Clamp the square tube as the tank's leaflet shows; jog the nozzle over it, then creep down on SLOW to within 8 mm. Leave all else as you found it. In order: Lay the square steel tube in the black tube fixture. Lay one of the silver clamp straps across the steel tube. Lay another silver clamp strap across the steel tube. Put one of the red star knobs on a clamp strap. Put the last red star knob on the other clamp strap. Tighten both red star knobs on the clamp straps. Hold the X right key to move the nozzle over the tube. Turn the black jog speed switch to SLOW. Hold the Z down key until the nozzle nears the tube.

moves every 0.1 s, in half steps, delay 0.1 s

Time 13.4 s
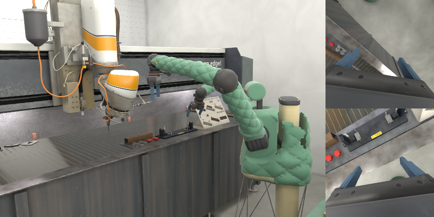C509 R560601812477588542588500548110e654536884 L488547671499600501476501403110e577519583

L511498470502490502500e512502488
L513500468502488500500e514502486
L513500466502488500500e516502486
L513502462502488502500e518502482
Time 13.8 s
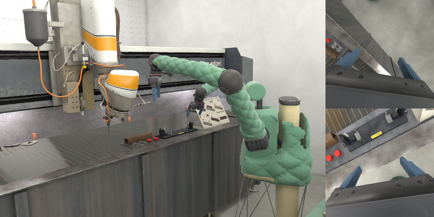C509 R560601812477588542588500548110e654536884 L490548664498600503484502401110e582520578

L515502460502488502500e520504480
L517504458504486500500e522506478
L517504458504486500500e522508478
L517506458504486500500e524508479
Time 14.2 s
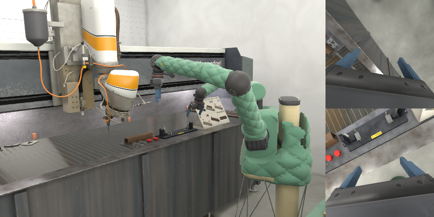C509 R560601812477588542588500548110e654536884 L493549654497600505494505400110e589521572

L519508458504484500500e527510477
L521510456504484500500e527512475
L521512456506484500500e527514473
L521516456506484500500e527516473
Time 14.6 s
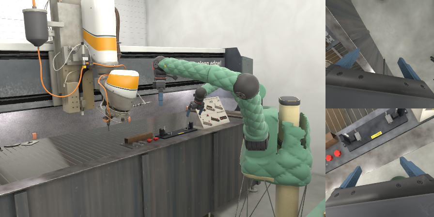C509 R560601812477588542588500548110e654536884 L497552645496600509507509401110e597525564

L523518456506482498500e529518473
L523518458508482498500e527520473
L523520460508484498500e527522471
L525524461508484498500e527524471
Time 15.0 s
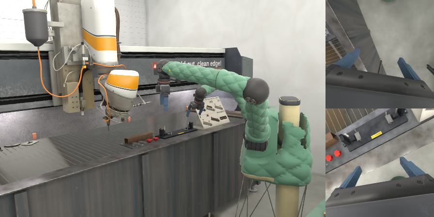C509 R560601812477588542588500548110e654536884 L501557635496599515520515403110e605530557

L527528463508484496500e527528471
L527528465508484496500e527530473
L525532469510484496500e525532473
L525534471510482496500e523536470
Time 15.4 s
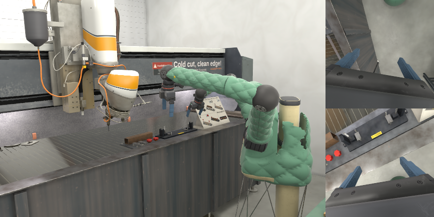C509 R560601812477588542588500548110e654536884 L506565627496598521532522408110e613538549

L527536475510484496500e521538470
L527538477510486494500e519540470
L526538481510486494500e515540474
L524538485510488494500
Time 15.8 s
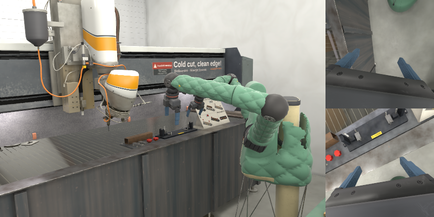C509 R560601812477588542588500548110e654536884 L511574621497596529544527414110e619548542

L524538489510492494500
L524538491510494496500e507552474
L524536495508496496500e503554474
L522534494506500496500e497556476
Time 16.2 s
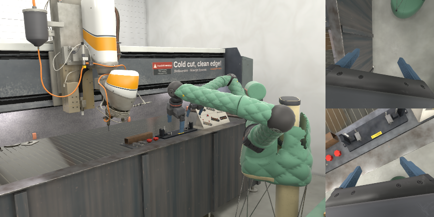C509 R560601812477588542588500548110e654536884 L516583619498593536549532419110e623559536

L520532496504502498500e490556480
L518532500504506500500e488560480
L518530504504508500500e486558482
L516530506504510500500e482558484
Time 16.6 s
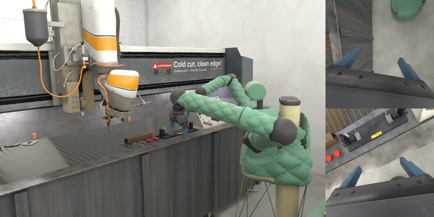C509 R560601812477588542588500548110e654536884 L520591619500592540546535419110e622572531

L516528508502512502500e478560486
L514524512502512502500e472558489
L512524516502512502500e468558491
L512522520500514504500e464558493
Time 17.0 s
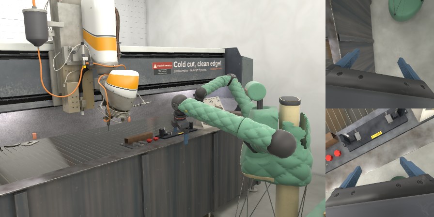C509 R560601812477588542588500548110e654536884 L522597621503591542538538416110e619584528

L512520522500514504500e462554497
L509520524500514504500e460552499
L509516526500514504500e460546501
L509514528498514504500e458542503
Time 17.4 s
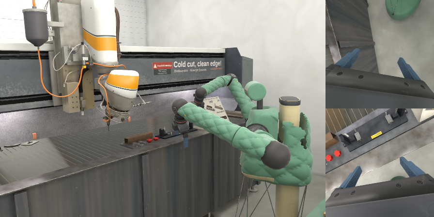C509 R560601812477588542588500548110e654536884 L523602626504591541528539412110e613594528

L509512530498514504500e456540505
L509510530498516504500e458536505
L507510530498516506500e456530509
L507508532498514506500e456530509
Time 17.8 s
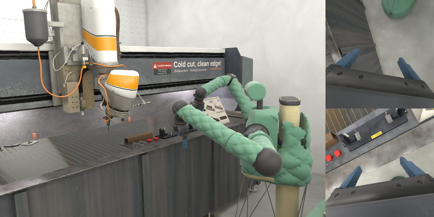C509 R560601812477588542588500548110e654536884 L525605633505592539516538409110e605601529

L509504534496514506500e454526511
L509504534496514506500e452522513
L507502532496514506500e456520513
L507500530496514506500e458514513
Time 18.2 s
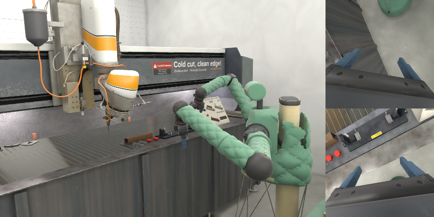C509 R560601812477588542588500548110e654536884 L526607640505593536504536407110e596606531

L509500530496512506500e458512515
L509498530496512506500e460510515
L509498530496512506500e460510515
L507498528496512506500e462508517
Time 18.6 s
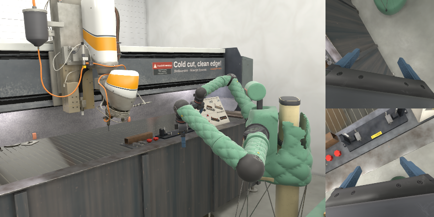C509 R560601812477588542588500548110e654536884 L527607646504595532494532406110e589607534

Re492500498 L507496526494512508500e464502515
L509494524494512508500
L511492528494512508500
L509494528494510506500
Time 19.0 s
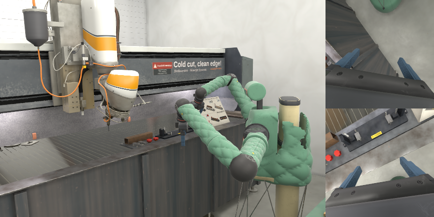C509 R560601812477588542588500548110e654536884 L528607651502596528484528405110e582608536

L508496522496508506500
L508494518496508506500e478494514
L508494516496508504500e478492512
L508494518496508504500e476492513
